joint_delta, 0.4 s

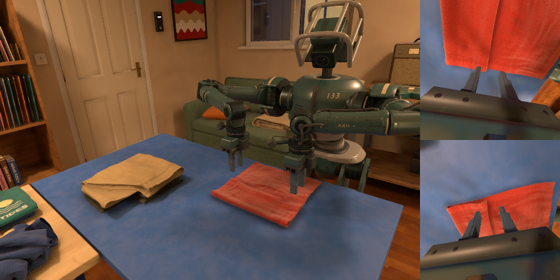R joints 104 39 -99 104 -80 87 -26, 448 -149 855, 0 0 -100, -100 0 0, 40. L joints 102 28 -97 99 100 -87 -21, 451 86 854, 1 1 -100, -100 0 -1, 40. Torso joints 244. Base. Camera 1146 369 1311, -68 -63 -37, -66 75 -6

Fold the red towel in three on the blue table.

R467476484447472472472500 L474482478446477527463500 T497
